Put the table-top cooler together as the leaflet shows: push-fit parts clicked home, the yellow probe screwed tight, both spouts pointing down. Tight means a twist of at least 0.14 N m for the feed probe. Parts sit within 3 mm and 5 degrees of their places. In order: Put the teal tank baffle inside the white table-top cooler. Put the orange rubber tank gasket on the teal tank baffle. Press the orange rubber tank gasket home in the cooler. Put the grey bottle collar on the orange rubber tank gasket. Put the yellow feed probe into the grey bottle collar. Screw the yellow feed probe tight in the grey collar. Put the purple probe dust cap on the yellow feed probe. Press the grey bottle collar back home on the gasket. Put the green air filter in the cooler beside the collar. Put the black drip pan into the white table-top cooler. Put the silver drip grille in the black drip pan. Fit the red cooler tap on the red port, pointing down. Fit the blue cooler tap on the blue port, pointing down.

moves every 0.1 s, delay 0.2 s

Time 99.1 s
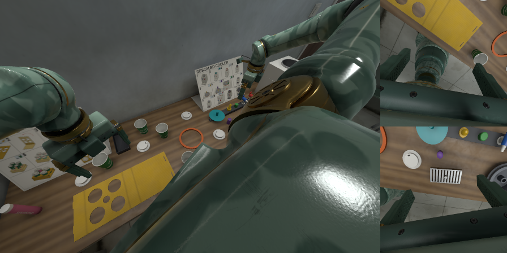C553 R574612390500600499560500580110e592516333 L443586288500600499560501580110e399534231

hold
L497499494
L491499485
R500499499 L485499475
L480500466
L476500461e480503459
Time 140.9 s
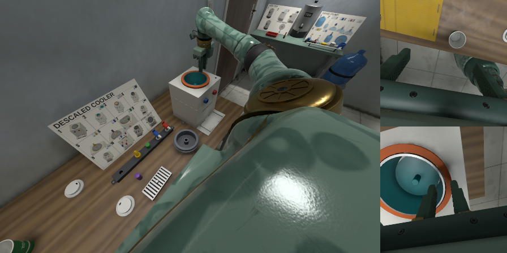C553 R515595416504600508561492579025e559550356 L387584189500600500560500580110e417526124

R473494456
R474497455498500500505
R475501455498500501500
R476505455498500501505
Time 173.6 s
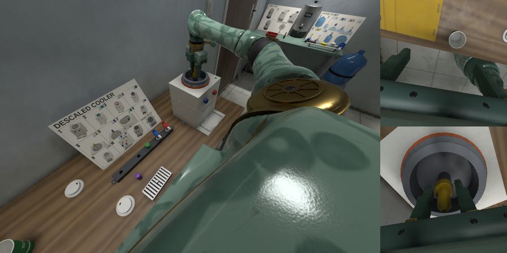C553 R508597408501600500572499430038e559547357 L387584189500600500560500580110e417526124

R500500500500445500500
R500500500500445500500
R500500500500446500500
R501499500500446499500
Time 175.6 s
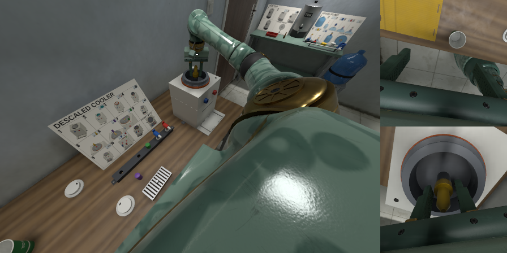C553 R508597408501600500402501481038e555558355 L387584189500600500560500580110e417526124

R500500500500446500500
R500500500500450500500
R501500499500468500500
hold
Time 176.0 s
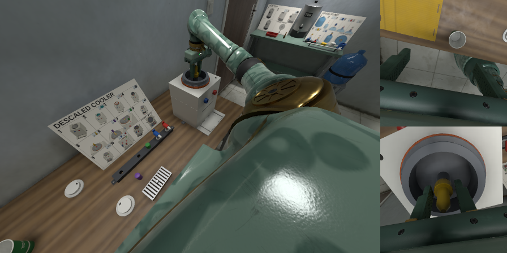C553 R508597408501600500447500415038e552562355 L387584189500600500560500580110e417526124

hold
hold
R500500500501500500500
R501500500501500499497
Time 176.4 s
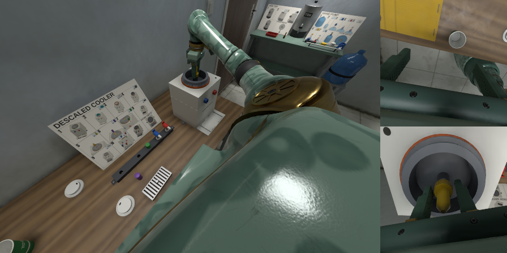C553 R508597407501600500463500407038e552562355 L387584189500600500560500580110e417526124

R501500500
hold
R500500500500500501497
hold
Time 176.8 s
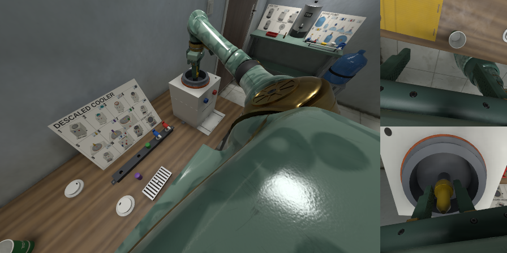C553 R508597408502600500463501407035e552562355 L387584189500600500560500580110e417526124

R500499500500500500497
hold
R500499500500500500497
hold
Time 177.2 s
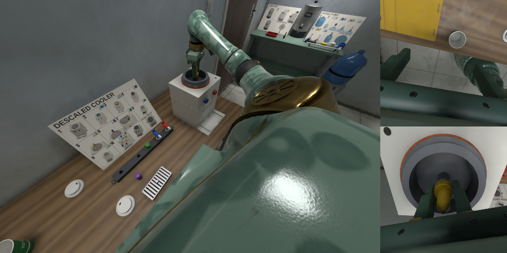C553 R508597408501600500463501407029e552562355 L387584189500600500560500580110e417526124

hold
R500499500500501500496
R500499500500507500509
R500499500500515500500
R500500500500531500500e501497501
R500500500500546500500
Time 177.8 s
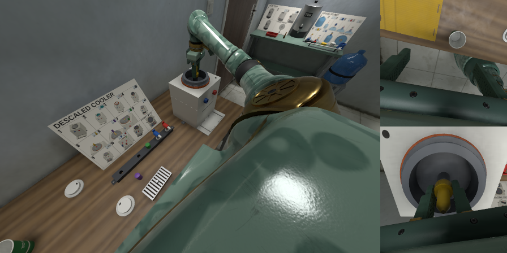C553 R508597408501600500453501412029e553562355 L387584189500600500560500580110e417526124

R500500500500552500500
R500499500500552500500
R500499500500553500500
R500499500500553500500
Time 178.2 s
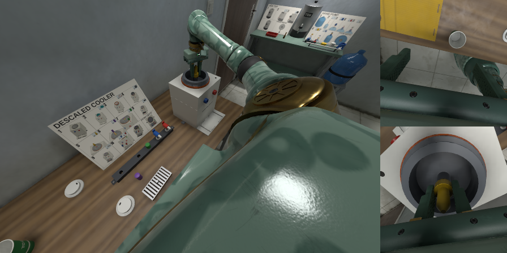C553 R508597408501600500406501466029e554558355 L387584189500600500560500580110e417526124

R500499500500554500500
R500499500500554500500
R500499500500553500500
R500499500501552500500
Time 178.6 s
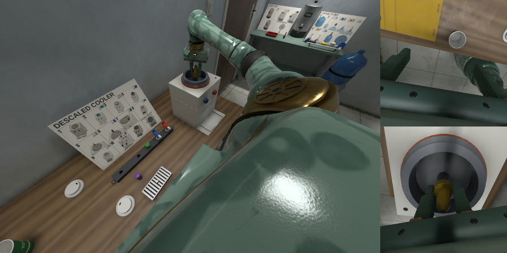C553 R508597408501600499411502545029e556555356 L387584189500600500560500580110e417526124

R500499500500553500500
R500499500500554501500
R499499500500554501500
R499499500500553500500
